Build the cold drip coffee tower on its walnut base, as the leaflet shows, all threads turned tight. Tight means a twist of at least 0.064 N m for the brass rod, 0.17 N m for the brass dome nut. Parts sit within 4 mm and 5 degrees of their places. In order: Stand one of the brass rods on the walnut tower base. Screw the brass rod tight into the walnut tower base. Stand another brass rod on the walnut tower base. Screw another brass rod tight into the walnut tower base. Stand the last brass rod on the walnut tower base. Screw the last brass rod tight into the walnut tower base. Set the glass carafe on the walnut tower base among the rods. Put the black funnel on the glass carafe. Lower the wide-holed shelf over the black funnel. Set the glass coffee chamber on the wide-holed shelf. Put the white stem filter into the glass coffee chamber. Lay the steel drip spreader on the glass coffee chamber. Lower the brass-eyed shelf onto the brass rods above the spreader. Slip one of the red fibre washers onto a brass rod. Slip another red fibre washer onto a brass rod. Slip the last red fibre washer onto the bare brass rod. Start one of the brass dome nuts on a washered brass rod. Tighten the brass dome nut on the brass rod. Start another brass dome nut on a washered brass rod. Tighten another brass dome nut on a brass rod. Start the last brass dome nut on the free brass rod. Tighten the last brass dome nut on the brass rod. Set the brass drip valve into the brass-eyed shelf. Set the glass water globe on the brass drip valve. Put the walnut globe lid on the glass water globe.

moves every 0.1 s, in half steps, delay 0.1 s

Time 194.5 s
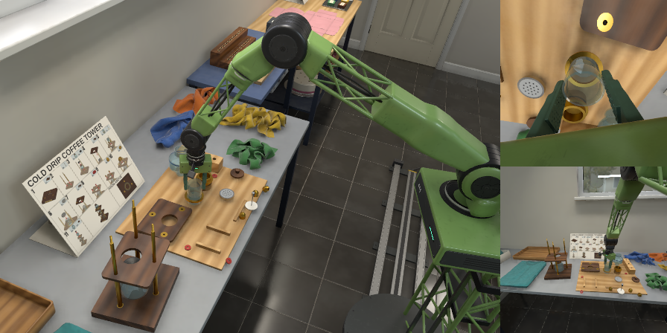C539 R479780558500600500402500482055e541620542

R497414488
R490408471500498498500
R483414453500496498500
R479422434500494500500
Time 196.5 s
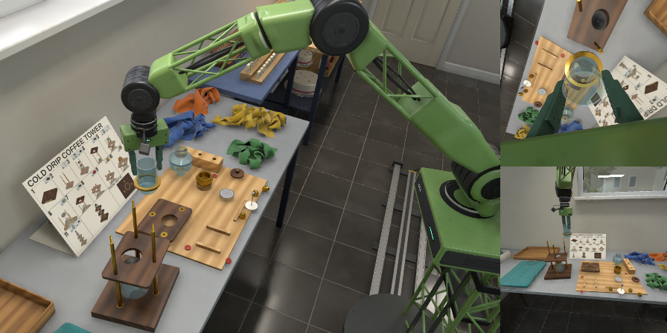C539 R452695477500600500410501456055e557584487

R471446412500492500500
R473488428500492500500
R482532446
R490570473498498500500
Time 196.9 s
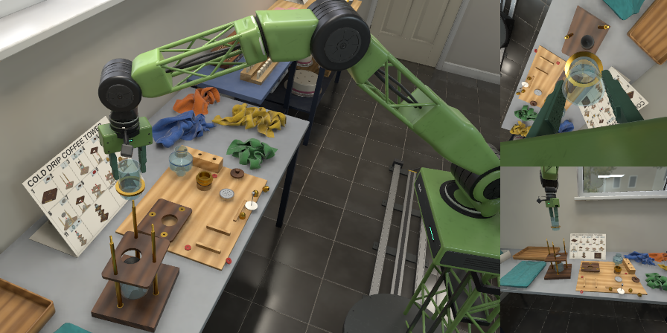C539 R446684458501600501413501450055e555588477

R497592488
R498602498
R500604500
R500600500
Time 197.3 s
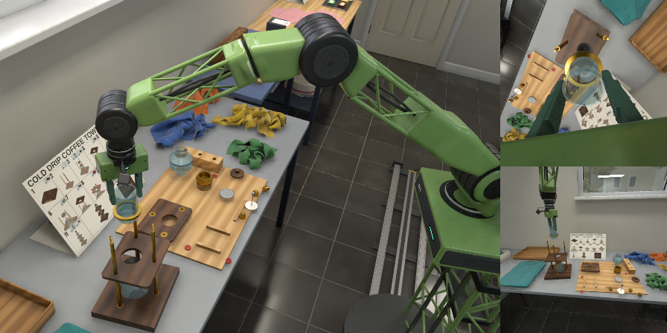C539 R444703454501600500414501449055e550597474

R500598500
R500598500
R500594500
R500570500
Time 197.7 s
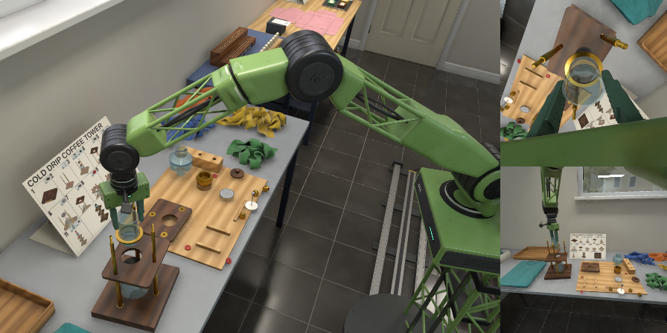C539 R445725454501600500414501449055e544606473

R502546500
R502520500
hold
hold
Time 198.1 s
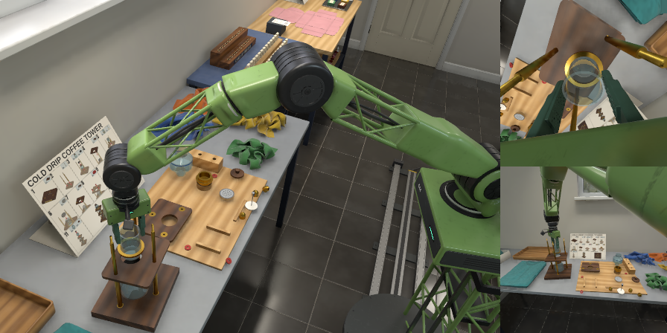C539 R445736454501600500414500449055e541612473

hold
R498510500502500500500
R498520502
R498526500
R500524500
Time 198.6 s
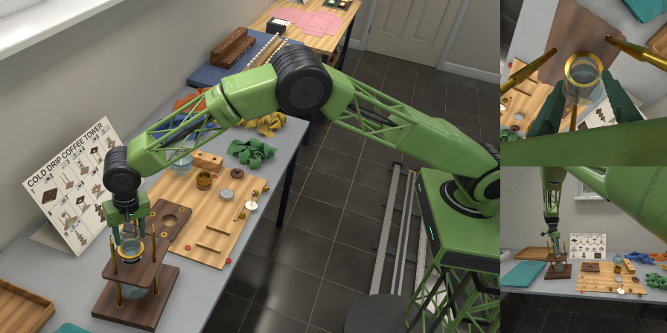C539 R444738454501600501414501449055e541614472

R500522500
R500520500
R500514500
R500508500
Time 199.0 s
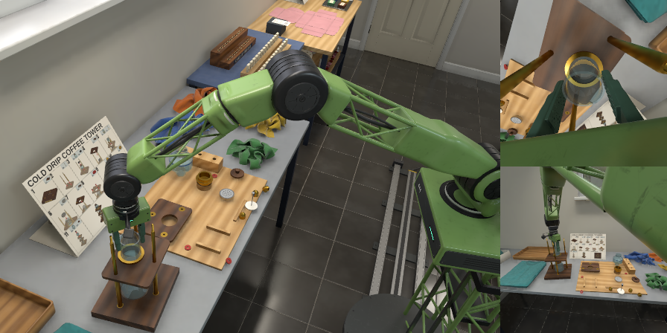C539 R444744454501600501414501449055e539617472

hold
hold
R500502500500500500511
hold
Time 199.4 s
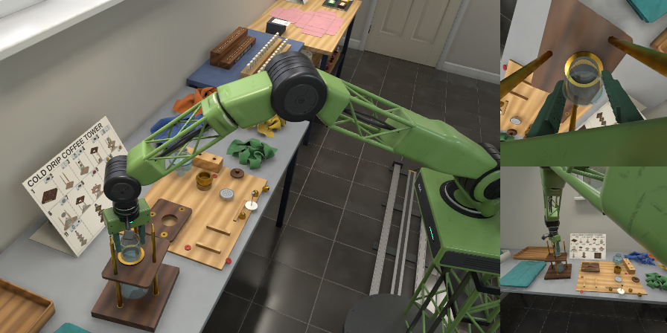C539 R444745454501600501414501449055e539617472

hold
hold
hold
hold
R500482500
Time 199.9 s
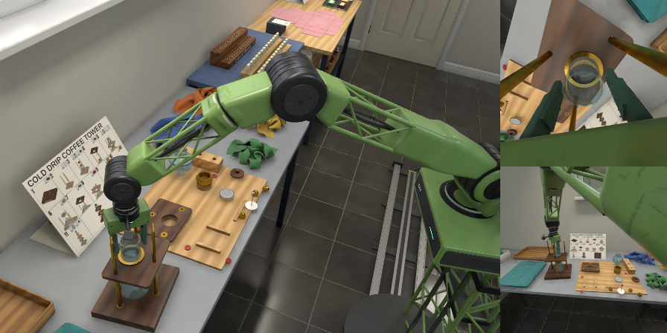C539 R444745454501600501414501449066e539618472

R502460502
R510438507
R521430514
R546452532
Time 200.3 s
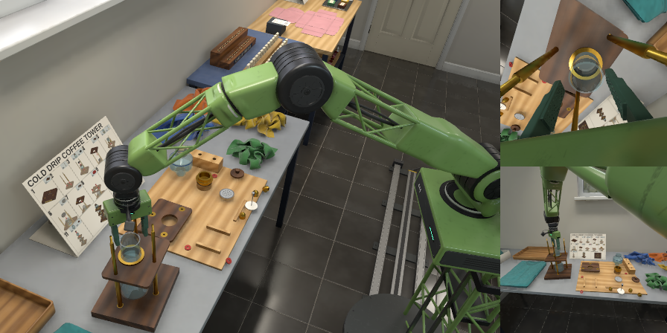C539 R446735455501600501414501449066e541612473

R571486547500500500462
R590518561
R597534567
R603540572
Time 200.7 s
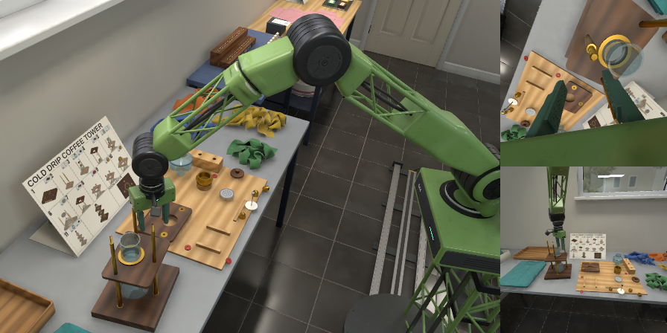C539 R462734466500600501414500449050e549597478

R603542572
R603544574
R601544576
R596544581
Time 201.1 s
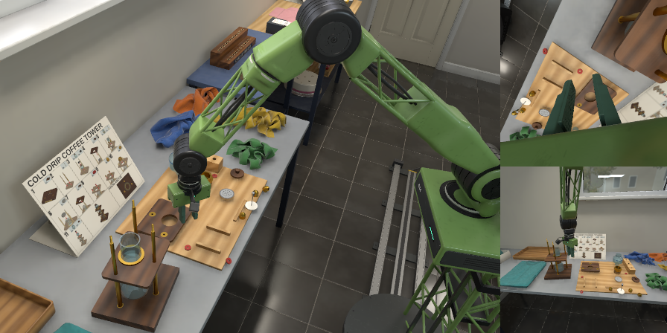C539 R484743482500600500414500449028e553588487

R590542585
R583544592
R579546596
R573544602
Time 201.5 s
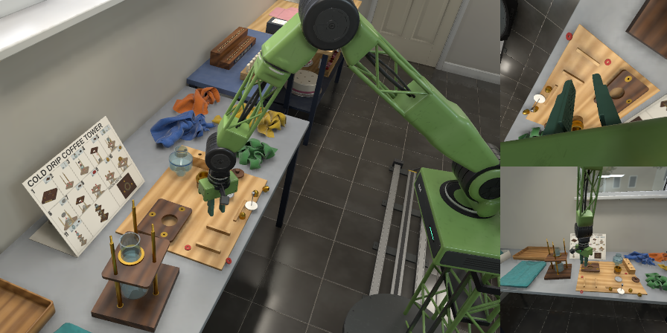C539 R501752499500600500414500449028e555586499

R566544605
R562544609500500500500
R560542613
R558542613
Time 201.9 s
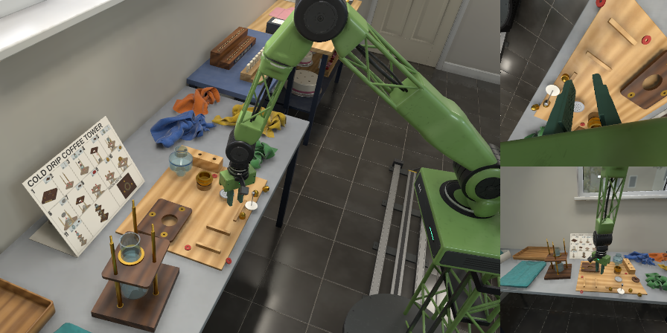C539 R518763525500600500414500449028e554589517

R556544610
R554542606
R549536598
R537526573
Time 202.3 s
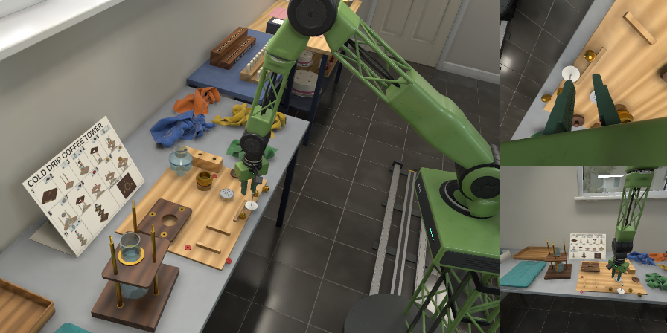C539 R530772548500600500414500449028e554594539

R523518546
R510506521
hold
hold
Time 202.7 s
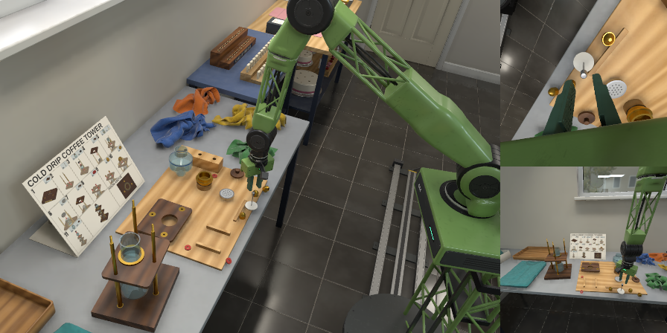C539 R534775557500600500414500449028e555598550

hold
R500520498500498500500
R500538498
R498546500
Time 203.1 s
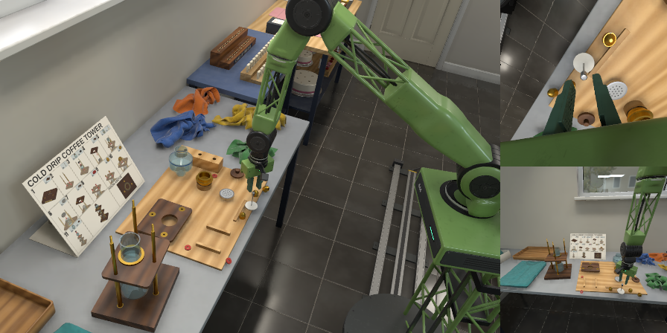C539 R534778557500600500414500448028e554599550

R500538500
R502524500
R500508500
hold
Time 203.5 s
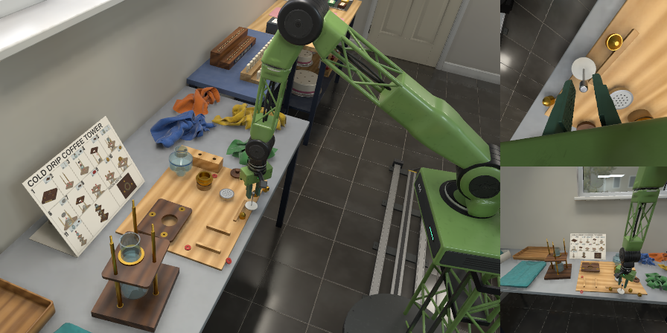C539 R534785557500600500414500448028e550606551

R500498500500500500472
hold
R500500500
hold
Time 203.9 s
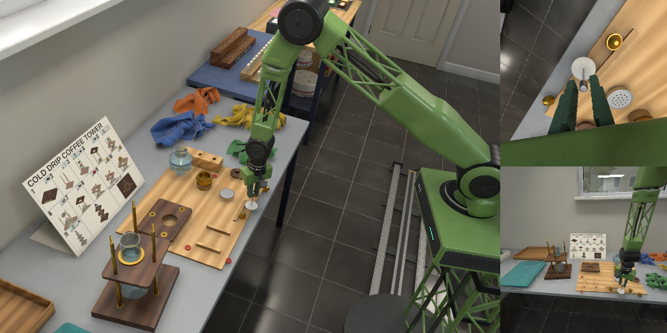C539 R534784557500600500414500448014e550606551

hold
hold
hold
hold
R500486498
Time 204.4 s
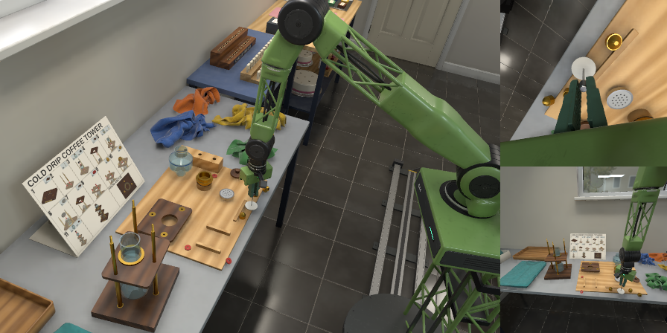C539 R534784557500600500414500448010e550606551

R498468494
R488452475
R474446450
R463446429500502500500
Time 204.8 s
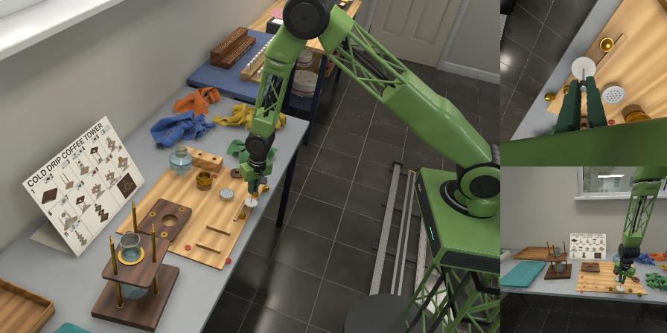C539 R533778555500600500414500448010e552601548

R458448417
R453450406
R449450398500502500500
R448448396
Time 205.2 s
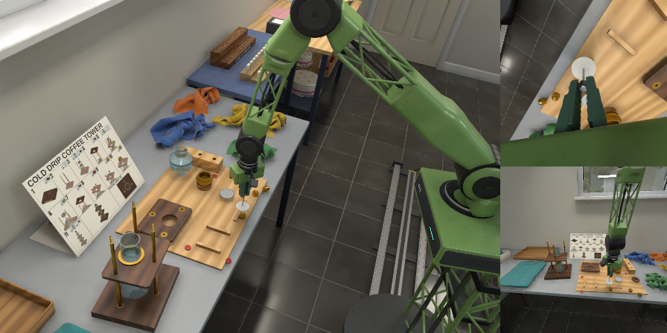C539 R523765534500600500414500449010e554592531

R446448396498502500500
R444448397498502500500
R441448401500504500500
R437448403
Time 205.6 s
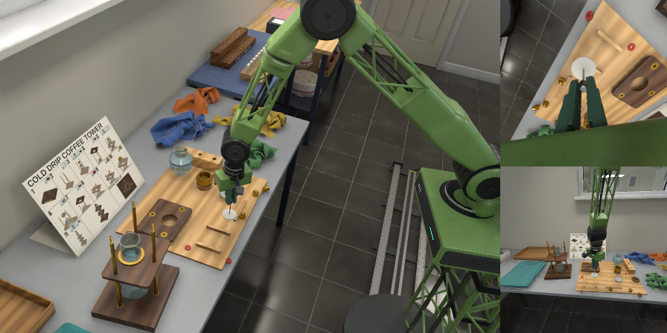C539 R511754512500600500413500451010e556585511

R431446407
R426446412498502502500
R422446418
R415448423500502500500
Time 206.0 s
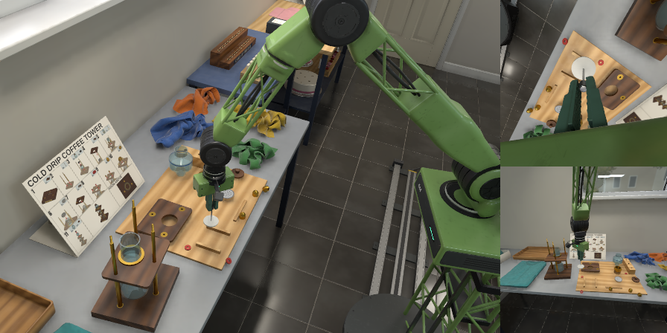C539 R496742492500600500412500453010e558581496

R411448425500502500500
R407450431
R405448433500502502500
R403448435500504502500
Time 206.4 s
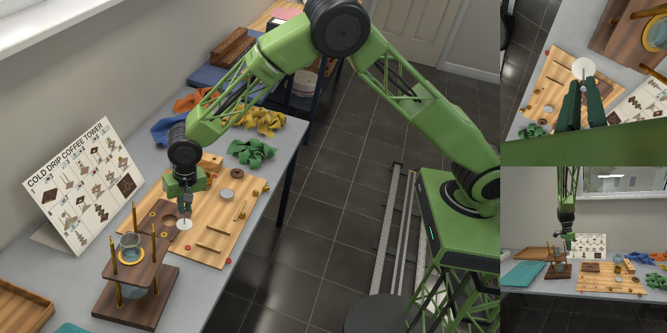C539 R479732478501600500411501454010e557584486

R405450435
R404452437
R408456437500502500500
R422478446
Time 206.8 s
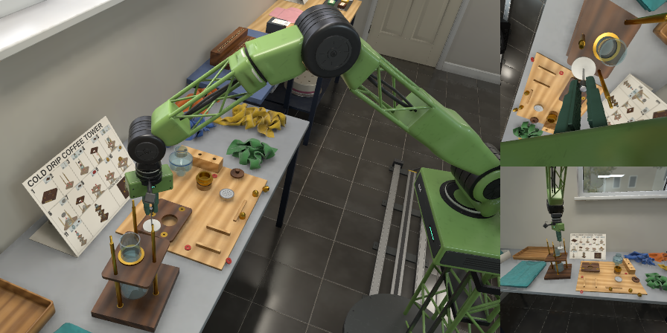C539 R458721463500600500411500455010e552592478

R441502461498502502500
R467522480
R488530493
R498520498
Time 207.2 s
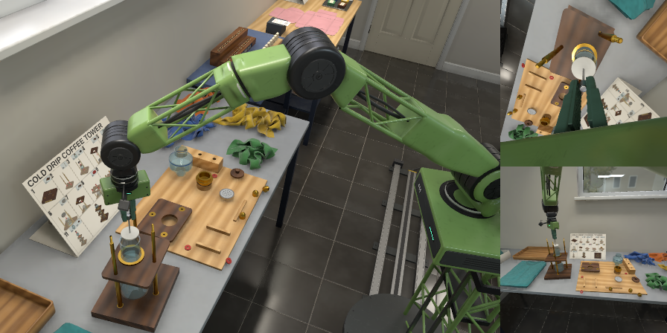C539 R445720454500600500410500457010e546603474

R500508500
hold
hold
R500508502502500500500
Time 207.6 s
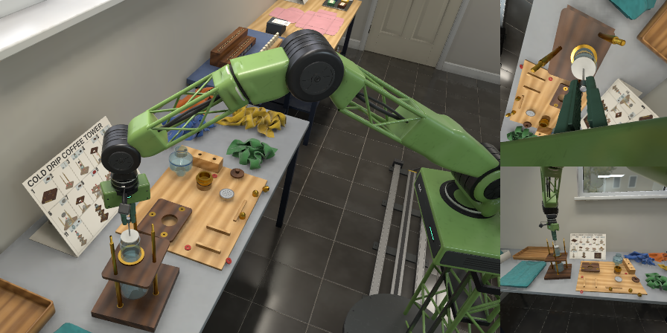C539 R444722454500600500410500457010e545605473

R498514502
R498518500
R500516500
R500512500
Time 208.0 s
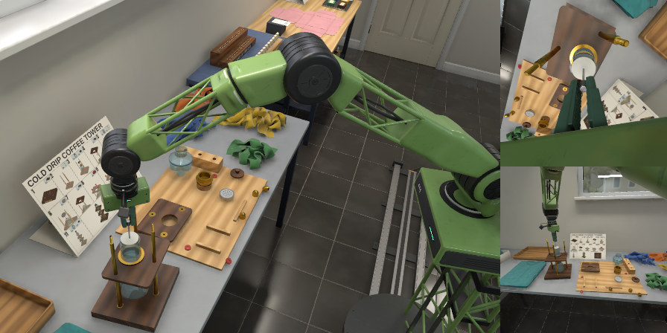C539 R444726454500600501410500457010e544606473

R500510500
hold
hold
hold
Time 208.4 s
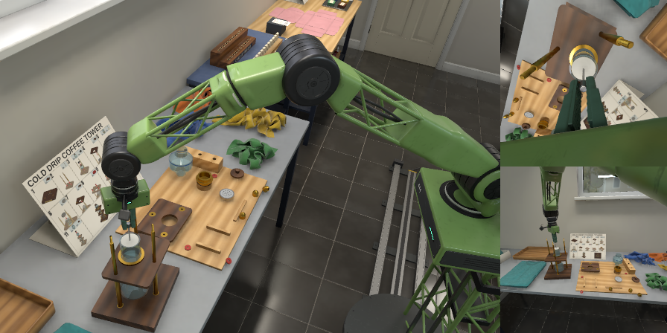C539 R444727454500600501410500457010e544607473

R500512500
R500526500
R500544500
R500554500
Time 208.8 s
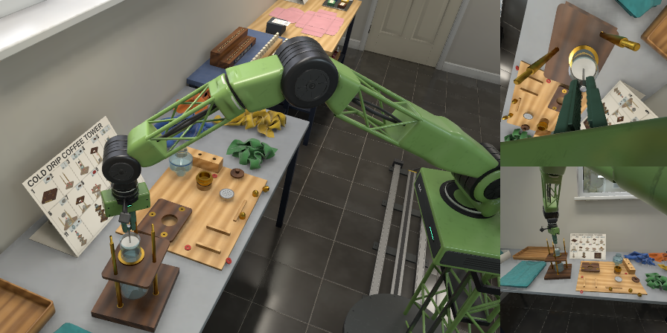C539 R444731454500600501410500457010e543609473

R500556500
R500554500
R500546500
R500534500
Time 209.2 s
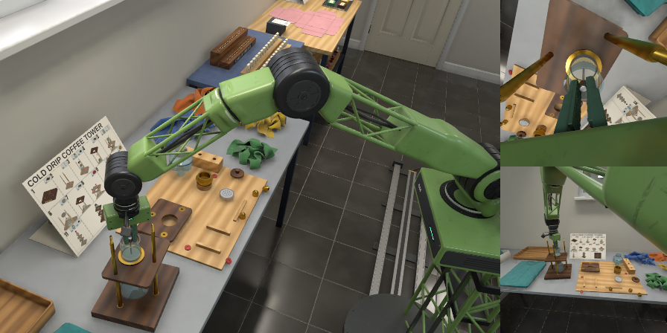C539 R444742454500600501410500457010e540615472

R500518500
R500510500
hold
R500502500
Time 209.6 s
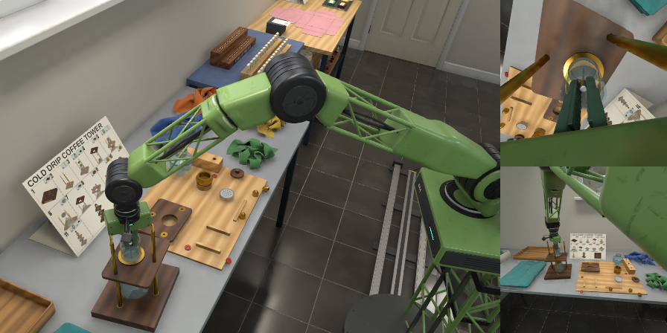C539 R444747454500600500410500457010e538618472

hold
hold
R500502500500500498510
R500502500500500500506
R500500500500500500500
